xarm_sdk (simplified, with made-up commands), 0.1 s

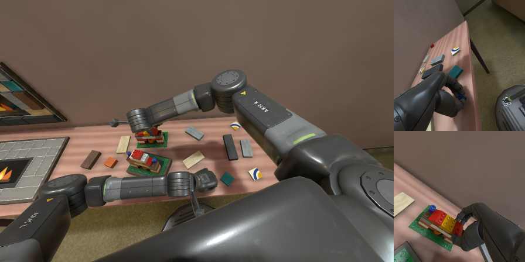R 512 36 107, -1 1 -100, 96 -28 -1, 26, tips 15 26 124, 24 67 125, 6 67 125, -10 43 56, -22 41 51. L 193 -121 22, 0 0 -100, -14 99 0, 7, tips 16 -36 123, 24 -58 124, 6 -59 124, -10 -40 60, -21 -39 54. Base. Head -20 54. Camera 61 -25 663, 55 -20 -81, -34 -94 0
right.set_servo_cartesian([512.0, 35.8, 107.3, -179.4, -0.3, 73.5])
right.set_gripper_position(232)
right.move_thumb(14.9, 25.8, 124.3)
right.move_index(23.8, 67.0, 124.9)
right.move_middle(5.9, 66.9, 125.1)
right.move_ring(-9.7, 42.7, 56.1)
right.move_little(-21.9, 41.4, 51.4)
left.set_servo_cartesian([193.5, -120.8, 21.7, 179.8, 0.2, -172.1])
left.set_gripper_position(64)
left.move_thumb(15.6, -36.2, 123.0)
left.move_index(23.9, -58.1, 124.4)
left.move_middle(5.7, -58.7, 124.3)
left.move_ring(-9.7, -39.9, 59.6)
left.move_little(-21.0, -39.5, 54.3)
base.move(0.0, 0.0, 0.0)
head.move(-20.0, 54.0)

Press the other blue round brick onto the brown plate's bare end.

right.set_servo_cartesian([511.9, 36.0, 106.5, -179.3, -0.3, 73.6])
right.set_gripper_position(104)
right.move_thumb(18.0, 48.8, 117.3)
right.move_index(21.8, 56.0, 121.9)
right.move_middle(6.3, 56.9, 121.5)
right.move_ring(-9.9, 42.2, 56.6)
right.move_little(-21.1, 40.6, 51.9)
left.set_servo_cartesian([193.6, -120.8, 21.8, 179.8, 0.2, -172.1])
left.set_gripper_position(0)
left.move_thumb(15.5, -44.2, 121.0)
left.move_index(22.9, -54.1, 123.4)
left.move_middle(5.7, -52.9, 121.9)
left.move_ring(-9.7, -40.9, 57.6)
left.move_little(-20.7, -39.7, 53.0)
base.move(0.0, -0.1, 0.0)
